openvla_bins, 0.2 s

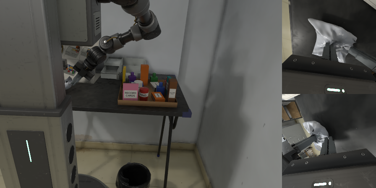R -373 -62 1123, -69 68 24, 72 60 35, 2. L -456 -69 1110, -5 91 40, 99 1 11, 2. Base. Camera 1193, 6 -91 -41

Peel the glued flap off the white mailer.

131 128 129 128 128 128 0 128 128 128 128 128 128 1 128 128 128
